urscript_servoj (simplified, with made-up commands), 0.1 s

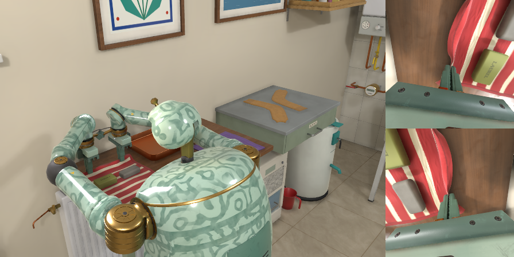R joints 110 9 -79 57 -139 122 95, 661 -74 35, 6 0 -100, 100 0 6, 2. L joints 115 9 -91 56 131 -113 -7, 666 76 36, 6 -1 -100, -100 1 -6, 2. Torso joints 172. Base. Camera -530 599 789, 67 -61 -42, -68 -73 -2
right: servoj([1.9186, 0.1608, -1.3855, 0.9960, -2.4176, 2.1338, 1.6600])
right: rq_move(251)
left: servoj([2.0140, 0.1650, -1.5824, 0.9691, 2.2928, -1.9766, -0.1257])
left: rq_move(251)
set_torso([0.172])
set_base([0.000, 0.000, 0.0000])

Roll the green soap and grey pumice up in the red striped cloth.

right: servoj([1.9339, 0.2622, -1.3555, 1.2728, -2.4562, 2.1495, 1.8150])
right: rq_move(255)
left: servoj([2.0730, 0.2781, -1.5835, 1.2495, 2.2423, -1.9169, 0.0106])
left: rq_move(255)
set_base([0.000, 0.000, -0.0002])
